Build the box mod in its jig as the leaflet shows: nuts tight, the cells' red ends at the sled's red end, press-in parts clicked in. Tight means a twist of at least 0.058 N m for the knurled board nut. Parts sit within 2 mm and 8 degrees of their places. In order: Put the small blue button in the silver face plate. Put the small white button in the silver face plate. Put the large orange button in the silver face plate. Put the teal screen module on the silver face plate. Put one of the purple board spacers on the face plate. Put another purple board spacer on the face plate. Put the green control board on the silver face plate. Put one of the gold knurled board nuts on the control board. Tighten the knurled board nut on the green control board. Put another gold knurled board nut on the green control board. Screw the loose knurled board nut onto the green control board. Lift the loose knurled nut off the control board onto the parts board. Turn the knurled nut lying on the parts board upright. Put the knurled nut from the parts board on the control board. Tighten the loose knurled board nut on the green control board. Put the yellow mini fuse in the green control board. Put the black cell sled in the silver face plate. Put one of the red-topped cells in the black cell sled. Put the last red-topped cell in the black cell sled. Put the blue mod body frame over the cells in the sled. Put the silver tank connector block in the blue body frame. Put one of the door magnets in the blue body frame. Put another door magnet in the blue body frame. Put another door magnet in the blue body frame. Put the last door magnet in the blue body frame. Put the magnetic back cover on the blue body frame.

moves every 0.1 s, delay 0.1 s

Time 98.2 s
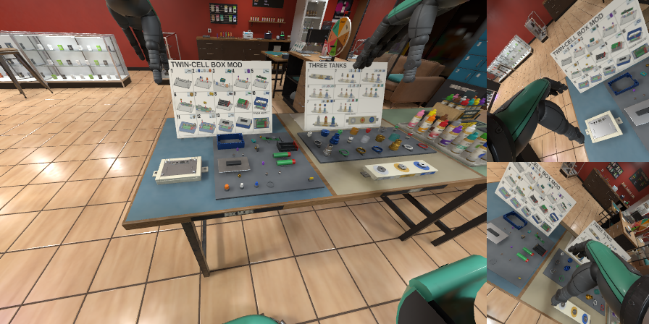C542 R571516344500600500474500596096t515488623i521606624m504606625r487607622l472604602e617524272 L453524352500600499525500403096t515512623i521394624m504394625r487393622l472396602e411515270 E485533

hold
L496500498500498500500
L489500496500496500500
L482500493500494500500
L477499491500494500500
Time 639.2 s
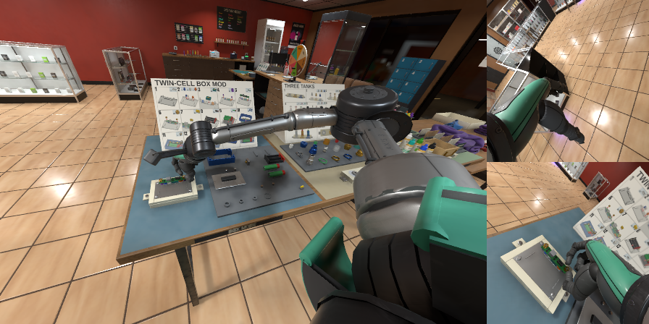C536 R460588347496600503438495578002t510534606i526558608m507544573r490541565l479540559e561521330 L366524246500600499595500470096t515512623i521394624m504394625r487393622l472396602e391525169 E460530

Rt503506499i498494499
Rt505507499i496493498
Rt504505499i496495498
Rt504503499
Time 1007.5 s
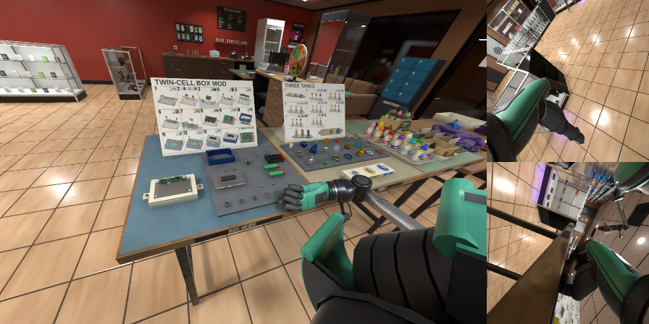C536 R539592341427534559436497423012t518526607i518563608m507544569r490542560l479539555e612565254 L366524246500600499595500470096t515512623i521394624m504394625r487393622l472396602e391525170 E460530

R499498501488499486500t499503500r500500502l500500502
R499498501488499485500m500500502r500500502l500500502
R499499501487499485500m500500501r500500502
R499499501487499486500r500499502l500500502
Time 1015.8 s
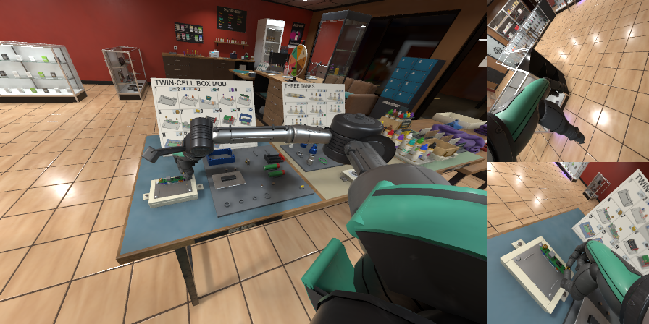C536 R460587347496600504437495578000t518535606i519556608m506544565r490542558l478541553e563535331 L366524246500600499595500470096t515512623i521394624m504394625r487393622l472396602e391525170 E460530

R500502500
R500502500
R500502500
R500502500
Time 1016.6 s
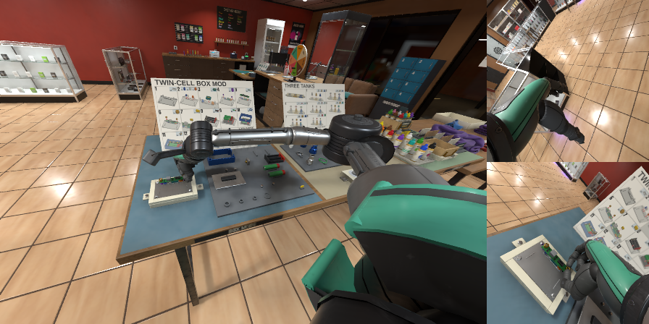C536 R460589347496600504437495578000t518535606i519556608m506544565r490542558l478541553e563536331 L366524246500600499595500470096t515512623i521394624m504394625r487393622l472396602e391525170 E460530

R501501500
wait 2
Rt500502500i500497499
Rt500501500i500499500
Rt500499500i500501500
Rt500498500
Rt500497500i500502500
Rt500497500i500503500
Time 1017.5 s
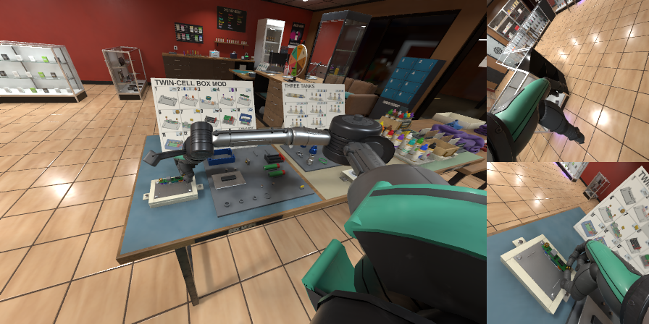C536 R460589347496600504437495578002t518534606i519557608m506544565r490542558l478541553e563536331 L366524246500600499595500470096t515512623i521394624m504394625r487393622l472396602e391525170 E460530

Rt500499500
hold
hold
R500498500i499502500m500499504r500500502l501499502
R500497500m500500506r500500504l501498503
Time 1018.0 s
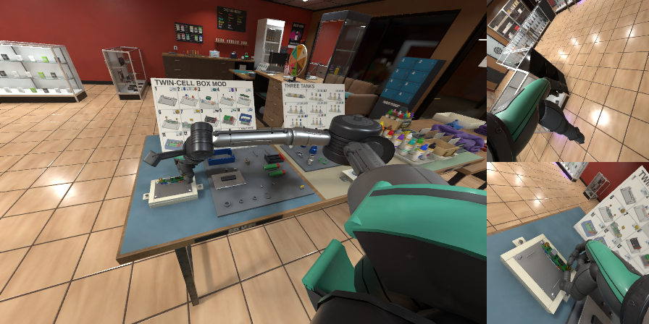C536 R460589347496600504437495578005t518532606i519560608m506544566r490542558l478541553e563536331 L366524246500600499595500470096t515512623i521394624m504394625r487393622l472396602e391525170 E460530

Rm500500506l500499502
Rt500500501m500500505r500500503l500500502
Rr500500502l500500502
Rr500500502
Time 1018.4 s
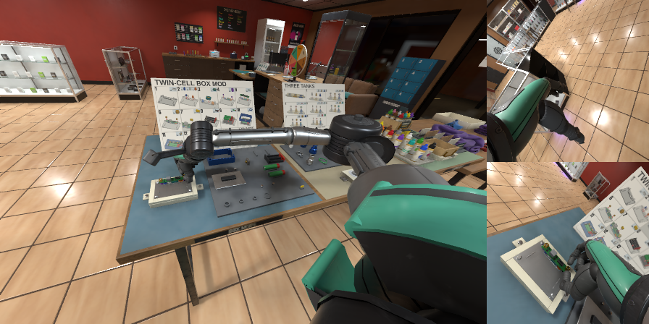C536 R460589347496600504437495578006t518532606i518562608m506544572r490542562l478540556e563536331 L366524246500600499595500470096t515512623i521394624m504394625r487393622l472396602e391525170 E460530

Rr500500502l500500502
hold
Rr500499501l500500502
Rr500499501
Rl501500501
hold
Rt499502500i500497500r500500501
Rt500505500i501495500
hold
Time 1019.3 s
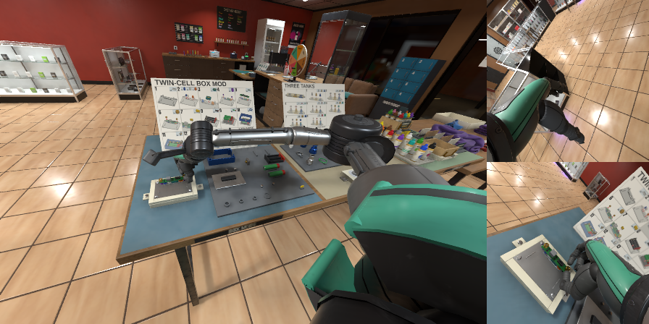C536 R460589347496600504437495578004t517533607i518561608m506544574r490541566l479540559e563536331 L366524246500600499595500470096t515512623i521394624m504394625r487393622l472396602e391525170 E460530

Ri500495500
Rt500497500i500499500
Rt500499498i500498498r500500499l500500499
Rt501501498i501497498m500500497r500500497l500500497
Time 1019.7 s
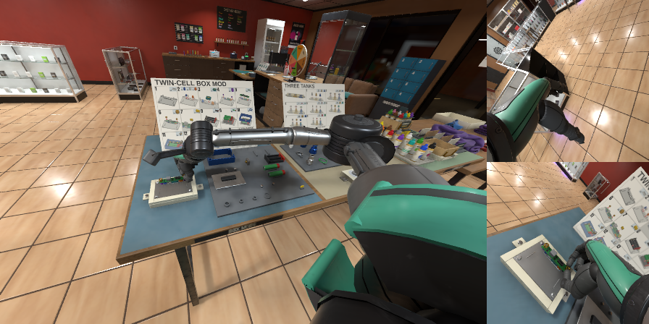C536 R460589347496600504437495578002t517534607i518557608m506544574r490541566l479540559e563536331 L366524246500600499595500470096t515512623i521394624m504394625r487393622l472396602e391525170 E460530

Rt501503498i501496498
Rt500503499m500500497r500500497
Rm500500497r500500497l501500498
Rt500503499m500500497l501501498
Rm500500497r500500497l500501498
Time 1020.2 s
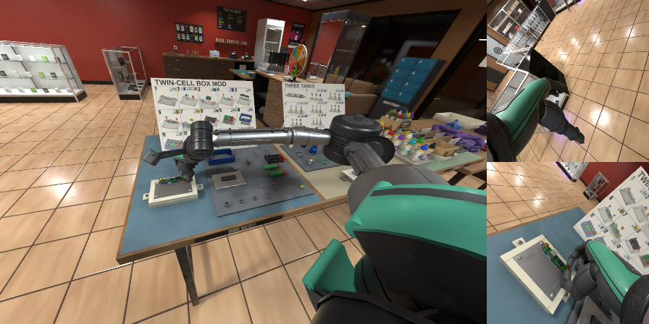C536 R460589347496600504437495578000t517535606i519556607m506544570r490540562l479540556e563536331 L366524246500600499595500470096t515512623i521394624m504394625r487393622l472396602e391525169 E460530

Ri500497499m500500497l500500498
Rr500501498l500501498
hold
hold
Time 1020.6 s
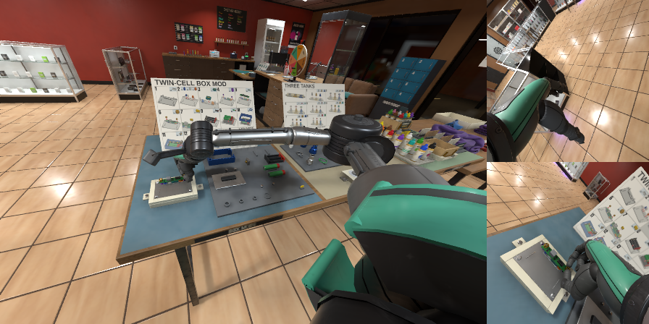C536 R460589347496600504437495578000t517535606i519556608m507544566r490541559l479541553e563536331 L366524246500600499595500470096t515512623i521394624m504394625r487393622l472396602e391525170 E460530

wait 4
Rt500502499i500499499m500500501r500500501l500500501
Rt500498500i500504500m500500502r500500502l500500502
Rt499498500i501505500m500500503r500499503
Rt496498500i504503500m500500503l500499502
Rt493500500i507500500m500500503r500500502
Rt492501500i508497500r500500502l501500502
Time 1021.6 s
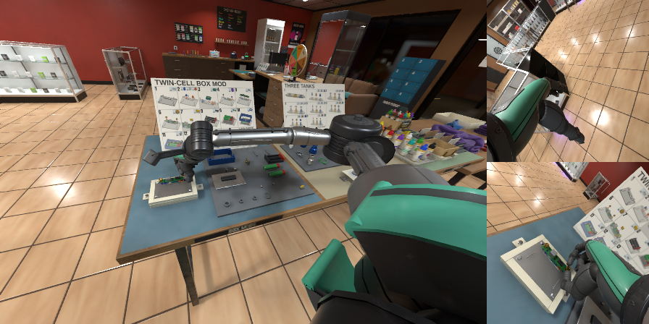C536 R460589347496600504437495578004t515533606i521560608m507544569r490540562l478541555e563536331 L366524246500600499595500470096t515512623i521394624m504394625r487393622l472396602e391525170 E460530

Rt494502500i505496500m500500502
Rt499504499i501495499r500500502
Rt503506499i497493498l500500501
Rt505507499i495491498m500500501
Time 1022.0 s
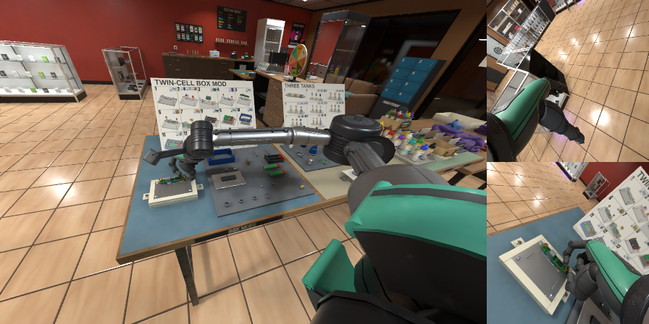C536 R460588347496600504438495578001t508535606i528558608m507544571r490541564l479541557e563536331 L366524246500600499595500470096t515512623i521394624m504394625r487393622l472396602e391525169 E460530

Rt504504499
Rt504503499i495493497
Rt504503499r500500501
R499500498t505502499i497497497m500500501
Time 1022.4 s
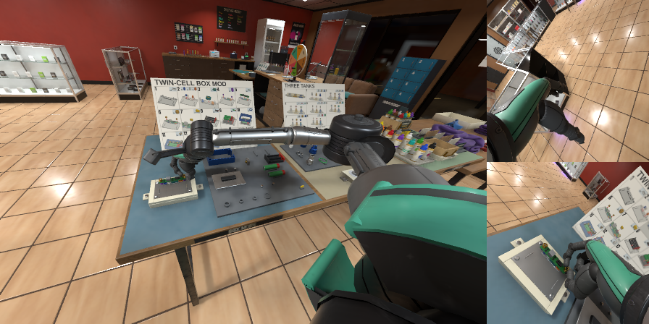C536 R460588347496600504438495578000t511539606i525553608m507544572r490541564l479541558e563536331 L366524246500600499595500470096t515512623i521394624m504394625r487393622l472396602e391525169 E460530

Ri497497497
Rt506501498i496497497l500500501
Rt507502499i497497498
Ri498497498
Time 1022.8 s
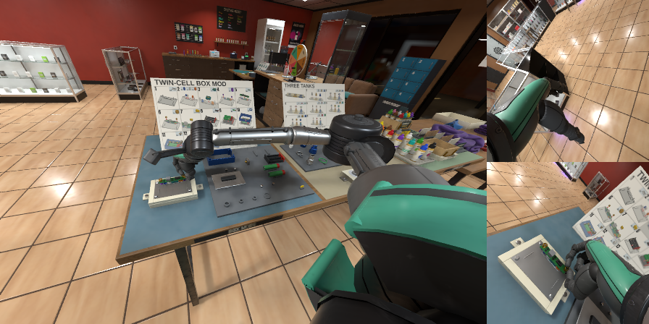C536 R460588348496600504438495578000t512538606i521554608m506544573r490541565l479541558e563536331 L366524246500600499595500470096t515512623i521394624m504394625r487393622l472396602e391525169 E460530

Rt507503498
Rt504498500i499502500
Rt503497500i499505500
Ri500505500
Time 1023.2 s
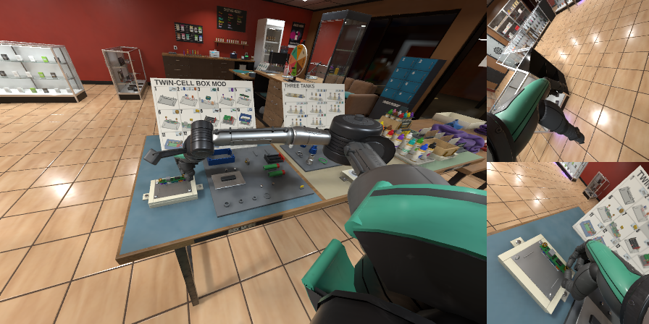C536 R460590350496600504438495578000t517536606i519556608m507544573r490541565l479541559e563538333 L365526249500600499595500470096t515512623i521394624m504394625r487393622l472396602e390527172 E460530

Rt498498500i502503500
Rt494500500i506500500
Rt491501500i508498500
Rt491502500i507497500
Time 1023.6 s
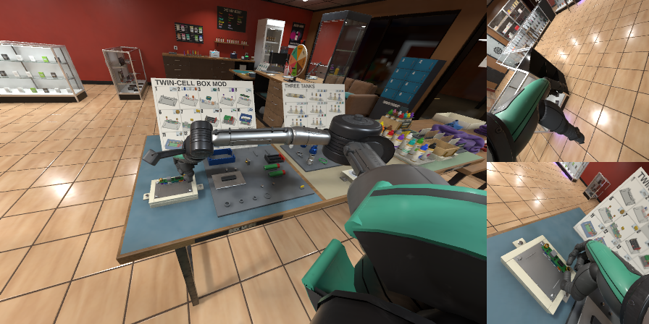C536 R460588347496600504437495578004t514533606i522560608m507544573r490541565l479541559e563536331 L366524246500600499595500470096t515512623i521394624m504394625r487393622l472396602e391525170 E460530

Rt496503499i503496499
Rt501505499i498494498
Rt505507499i496492498
Rt505505499i495492497
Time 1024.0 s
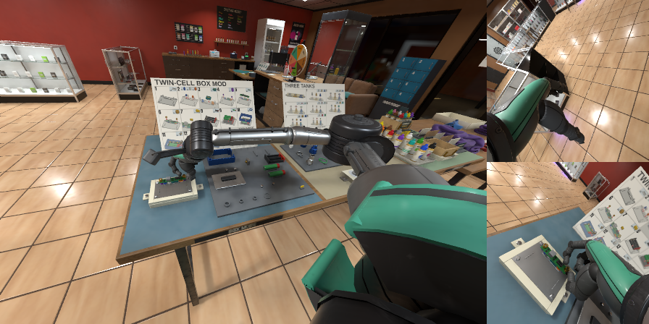C536 R460588347496600504438495578000t508536605i528558608m507544573r490541565l479541559e563536331 L366524246500600499595500470096t515512623i521394624m504394625r487393622l472396602e391525169 E460530

Ri496493497
Rt504503499
Rt505502499i498497498
Ri497497498
